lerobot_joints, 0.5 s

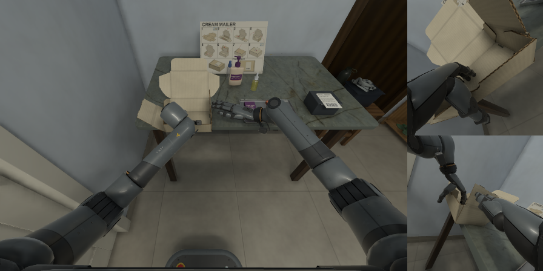R joints 33 35 -25 77 100 -50 -50, 655 -103 794, 11 53 -84, 52 69 50, 28, tips 58 103 74, 33 143 96, 6 153 101, -22 145 97. L joints 29 14 -33 85 -1 -72 41, 655 103 765, 6 8 -100, -100 -2 -6, 96, tips 17 8 122, 29 -106 123, 6 -107 125, -18 -107 121. Torso joints 582. Base. Head 0 50. Camera 124 0 1333, 65 0 -76, 0 -100 0
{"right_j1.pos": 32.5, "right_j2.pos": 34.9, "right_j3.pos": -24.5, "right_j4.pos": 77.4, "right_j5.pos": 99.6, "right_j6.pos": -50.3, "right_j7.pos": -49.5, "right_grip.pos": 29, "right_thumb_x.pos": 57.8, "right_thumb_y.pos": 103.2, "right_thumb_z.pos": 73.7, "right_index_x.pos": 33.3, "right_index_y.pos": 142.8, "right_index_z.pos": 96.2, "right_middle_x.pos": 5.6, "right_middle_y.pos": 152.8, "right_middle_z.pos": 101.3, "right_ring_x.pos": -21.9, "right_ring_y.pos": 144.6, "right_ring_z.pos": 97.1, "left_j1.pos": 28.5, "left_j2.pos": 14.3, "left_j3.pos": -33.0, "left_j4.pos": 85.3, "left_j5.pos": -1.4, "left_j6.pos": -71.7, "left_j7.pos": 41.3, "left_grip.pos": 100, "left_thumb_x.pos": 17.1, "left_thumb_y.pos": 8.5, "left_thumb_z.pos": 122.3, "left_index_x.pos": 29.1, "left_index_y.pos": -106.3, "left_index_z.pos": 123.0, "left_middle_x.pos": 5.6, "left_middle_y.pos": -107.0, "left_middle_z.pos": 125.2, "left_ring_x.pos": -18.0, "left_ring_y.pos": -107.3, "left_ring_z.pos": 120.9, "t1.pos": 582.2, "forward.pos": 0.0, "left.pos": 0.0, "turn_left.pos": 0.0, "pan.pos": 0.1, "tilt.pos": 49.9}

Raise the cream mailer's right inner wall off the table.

{"right_j1.pos": 15.7, "right_j2.pos": 42.2, "right_j3.pos": -28.2, "right_j4.pos": 97.5, "right_j5.pos": 68.5, "right_j6.pos": -27.4, "right_j7.pos": -29.9, "right_grip.pos": 29, "right_thumb_x.pos": 57.8, "right_thumb_y.pos": 103.2, "right_thumb_z.pos": 73.8, "right_index_x.pos": 33.2, "right_index_y.pos": 143.4, "right_index_z.pos": 95.6, "right_middle_x.pos": 5.6, "right_middle_y.pos": 153.3, "right_middle_z.pos": 101.5, "right_ring_x.pos": -21.8, "right_ring_y.pos": 144.7, "right_ring_z.pos": 97.2, "left_j1.pos": 29.5, "left_j2.pos": 13.8, "left_j3.pos": -32.6, "left_j4.pos": 82.5, "left_j5.pos": 1.6, "left_j6.pos": -72.7, "left_j7.pos": 40.1, "left_grip.pos": 92, "left_thumb_x.pos": 17.1, "left_thumb_y.pos": 12.9, "left_thumb_z.pos": 122.1, "left_index_x.pos": 29.6, "left_index_y.pos": -106.8, "left_index_z.pos": 123.4, "left_middle_x.pos": 5.6, "left_middle_y.pos": -95.2, "left_middle_z.pos": 127.2, "left_ring_x.pos": -18.3, "left_ring_y.pos": -107.3, "left_ring_z.pos": 120.8, "t1.pos": 581.4, "forward.pos": 0.1, "left.pos": 0.0, "turn_left.pos": 0.0, "pan.pos": 0.1, "tilt.pos": 49.8}
